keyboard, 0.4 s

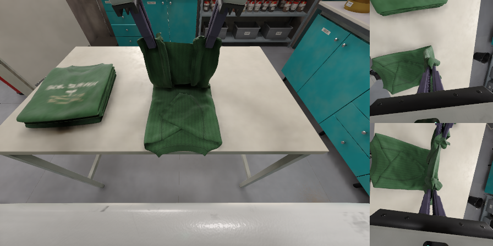R 76 191 442, -13 94 30, -3 -31 95, 7. L -103 191 439, 14 94 30, -2 -30 95, 7. Base. Head 0 55. Camera 1224, 0 82 58, 100 0 0

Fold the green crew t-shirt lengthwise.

R> d1 f6 s12 k2 x1 L> f6 s11 k2 x1
